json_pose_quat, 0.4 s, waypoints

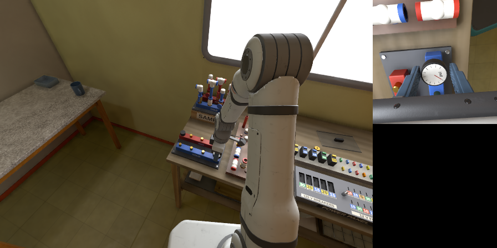R 483 44 49, -1 0 -100, -95 30 1, 49. Base. Camera 4 156 743, 69 5 -72, 8 -100 0
{"arm": {"position": [0.483, 0.044, 0.049], "rotation": [0.002, 0.590, -0.807, -0.004], "gripper": 0.049}, "base": [0.000, 0.000, 0.000]}

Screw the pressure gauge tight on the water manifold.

{"arm": {"position": [0.482, 0.044, 0.050], "rotation": [0.003, 0.612, -0.791, -0.003], "gripper": 0.009}}
